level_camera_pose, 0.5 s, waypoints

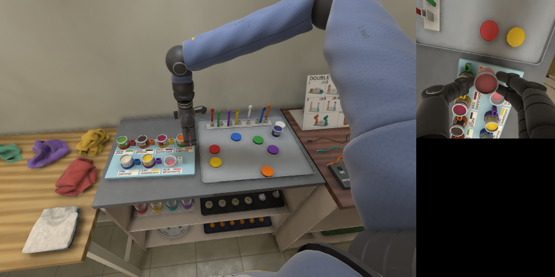R -89 598 581, 0 100 1, 20 1 -98, 41, tips 0 -33 176, 15 30 178, -15 31 178. Base. Head -15 46. Camera 720, 0 72 69, 100 0 0
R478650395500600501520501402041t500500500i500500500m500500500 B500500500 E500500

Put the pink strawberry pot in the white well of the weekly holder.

R459653381500600500507500400026t500511497i500491498m500490498
